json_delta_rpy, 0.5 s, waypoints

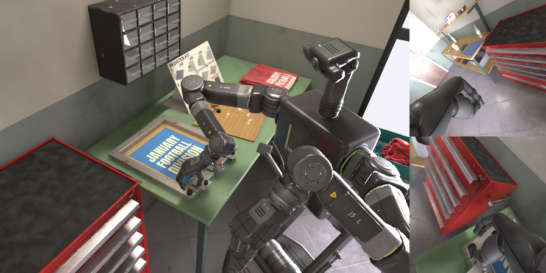R 393 -198 98, 0 0 -100, 89 -47 0, 33, tips 15 23 124, 24 71 125, 7 71 125, -10 40 66, -21 39 60. L 505 249 400, 0 0 -100, -100 0 0, 0, tips 13 -49 121, 21 -45 123, 5 -50 125, -12 -51 122, -28 -88 110. Base. Camera 780 520 975, -41 -67 -61, -87 49 5

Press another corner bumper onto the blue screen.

{"right": {"position": {"x": -35.1, "y": -153.7, "z": -0.2}, "rotation": {"roll": 0.4, "pitch": -0.3, "yaw": 10.5}, "grip": 0.35, "thumb": {"thumb_x": 0.1, "thumb_y": 0.2, "thumb_z": 0.0}, "index": {"index_x": 0.0, "index_y": 0.1, "index_z": 0.0}, "middle": {"middle_x": 0.0, "middle_y": -0.3, "middle_z": 0.0}, "ring": {"ring_x": 0.0, "ring_y": 0.1, "ring_z": -0.5}, "little": {"little_x": 0.1, "little_y": 0.5, "little_z": -0.5}}, "left": {"position": {"x": -1.2, "y": -2.5, "z": 0.9}, "rotation": {"roll": 0.1, "pitch": 0.0, "yaw": 0.0}, "grip": 0.01, "thumb": {"thumb_x": 8.1, "thumb_y": -33.2, "thumb_z": -22.8}, "index": {"index_x": -2.0, "index_y": 17.6, "index_z": -10.1}, "middle": {"middle_x": -0.1, "middle_y": 12.1, "middle_z": -6.4}, "ring": {"ring_x": -0.1, "ring_y": -0.4, "ring_z": 0.1}, "little": {"little_x": 0.1, "little_y": 0.6, "little_z": 0.5}}, "base": {"forward": -0.1, "left": 0.0, "turn_left": 0.0}}
